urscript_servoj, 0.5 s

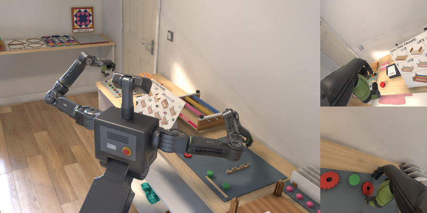R joints 71 67 -65 92 46 -96 84, 507 -502 845, 0 0 -100, 40 -92 0, 59, tips 15 10 124, 24 84 126, 6 84 125, -10 40 66, -21 39 60. L joints 88 79 -37 109 90 -79 16, 440 359 1136, 40 -12 -91, -88 24 -42, 16, tips 17 -26 107, 17 -69 108, 6 -44 74, -10 -40 66, -22 -39 60. Torso joints 280. Base. Camera -1182 -676 1857, 83 35 -44, 41 -91 6
servoj([1.2443, 1.1715, -1.1266, 1.6011, 0.7962, -1.6770, 1.4647]) # right
rq_move(98) # right
set_thumb([0.015, 0.010, 0.124]) # right
set_index([0.024, 0.084, 0.126]) # right
set_middle([0.006, 0.084, 0.125]) # right
set_ring([-0.010, 0.040, 0.066]) # right
set_little([-0.021, 0.039, 0.060]) # right
servoj([1.5349, 1.3819, -0.6497, 1.9043, 1.5772, -1.3702, 0.2851]) # left
rq_move(214) # left
set_thumb([0.017, -0.026, 0.107]) # left
set_index([0.017, -0.069, 0.108]) # left
set_middle([0.006, -0.044, 0.074]) # left
set_ring([-0.010, -0.040, 0.066]) # left
set_little([-0.022, -0.039, 0.060]) # left
set_torso([0.280])
set_base([0.000, 0.000, 0.0000])

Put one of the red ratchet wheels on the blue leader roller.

servoj([1.2209, 1.1703, -1.1315, 1.6005, 0.7884, -1.6617, 1.4868]) # right
rq_move(97) # right
set_thumb([0.015, 0.009, 0.124]) # right
rq_move(213) # left
set_little([-0.021, -0.039, 0.059]) # left
set_base([0.000, 0.000, -0.0001])
